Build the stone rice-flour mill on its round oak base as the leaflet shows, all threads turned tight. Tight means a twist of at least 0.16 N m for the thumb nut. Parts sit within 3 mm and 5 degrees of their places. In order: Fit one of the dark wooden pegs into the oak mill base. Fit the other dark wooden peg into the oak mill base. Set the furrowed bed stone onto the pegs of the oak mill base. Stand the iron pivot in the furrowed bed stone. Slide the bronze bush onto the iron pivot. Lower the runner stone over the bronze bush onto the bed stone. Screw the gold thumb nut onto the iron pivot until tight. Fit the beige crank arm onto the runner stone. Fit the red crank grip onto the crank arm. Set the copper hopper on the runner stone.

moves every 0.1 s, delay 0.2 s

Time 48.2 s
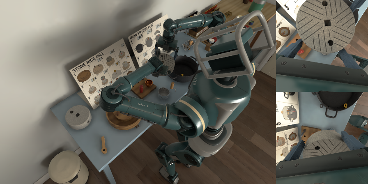C553 R548701469499600496593499463110e619653496 L536704441521581555594499465110e479651354

B501502500
hold
B500501500
B500503500
B500505500
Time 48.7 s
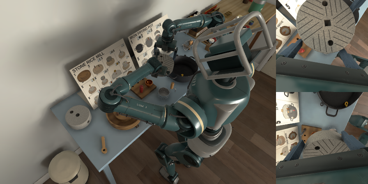C553 R546701468499600496593499463110e618653495 L535704440521581555594499465110e477651353

B501506500
B501507500
B501508500
B501509500
B501510500
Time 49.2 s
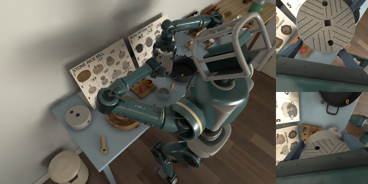C553 R544701466499600496593499463110e616653493 L533704439521581555594499465110e475651351

B501510500
B501510500
B501510500
B501510500
B501509500
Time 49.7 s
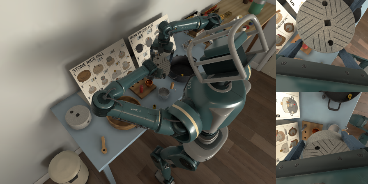C553 R540701463499600496593499463110e612653490 L529704435521581555594499465110e471651348

B501507500
B500506500
B500505500
B500503500
hold
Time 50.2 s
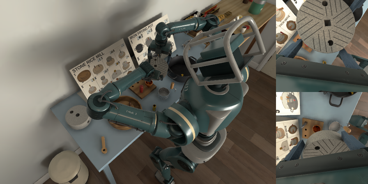C553 R537701460499600496593499463110e608653487 L525704432521581554594499465110e468651345

B500501500
B501502500
B501504500
B501505500
B500507500
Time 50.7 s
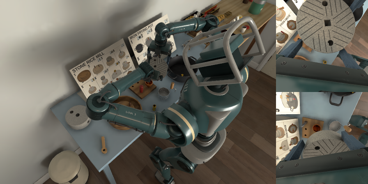C553 R536701459499600496593500463110e607653487 L525704432521581554594499465110e467651344

B501508500
B501510500
B501511500
B501512500
B502513500
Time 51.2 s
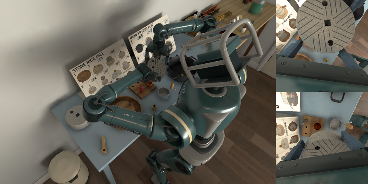C553 R533701457499600496593499463110e604653484 L521704429521581555594499465110e463651342

B502515500
B501516500
B501516500
B502516500
B502517500
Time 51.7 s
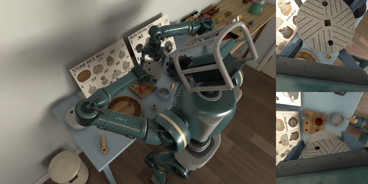C553 R527701452499600496593499463110e598653480 L515704425521581554594499465110e457651337

B502517500
B502517500
B502516500
B501516500
B501516500
